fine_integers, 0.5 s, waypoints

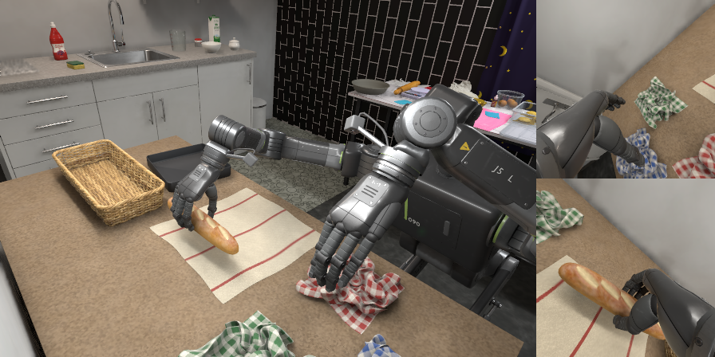R 648 -324 92, 1 0 -100, 99 14 1, 46, tips 15 16 124, 21 76 125, 4 77 125, -13 77 121, -28 78 109. L 601 67 241, 0 0 -100, -100 0 0, 96, tips 15 12 123, 21 -106 124, 4 -106 125, -13 -107 122, -28 -104 102. Base. Camera 949 300 603, -55 -67 -50, -79 62 4
64833,-32408,9198,20561,23643,106,4564,1493,1603,12449,2100,7633,12528,376,7699,12511,-1256,7685,12132,-2785,7841,10926,60128,6717,24091,22213,-22201,-55,9600,1507,1199,12309,2107,-10566,12424,399,-10620,12530,-1253,-10690,12154,-2812,-10440,10220,0,0,0

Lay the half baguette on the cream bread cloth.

51817,-32229,7145,21240,23154,66,3080,1464,3099,12239,2087,6888,12425,387,7252,12416,-1247,7479,12098,-2781,7827,10927,60112,6718,24118,22215,-22205,-29,9600,1507,1199,12309,2107,-10566,12424,399,-10620,12530,-1253,-10690,12154,-2812,-10440,10220,1,0,0
